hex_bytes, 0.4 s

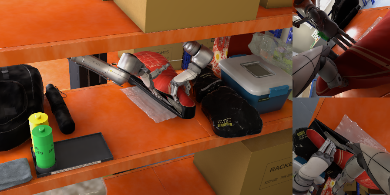R 141 862 1484, 85 4 53, -4 100 -1, 104, tips 9 -10 133, 30 155 105, 5 164 111, -19 157 105. L 202 948 1438, 3 98 -17, 93 3 37, 30, tips 12 -11 134, 25 -58 136, 7 -55 138, -11 -64 132. Base. Camera 1064, 3 55 83, 100 -5 0

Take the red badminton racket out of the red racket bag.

7ED7EF87B66F8097F70008008008008008008007E983D7B98008008007F57FF7B6800800800E3580F7817E87EF83E7ED7FA8227EC8008117FF800800800
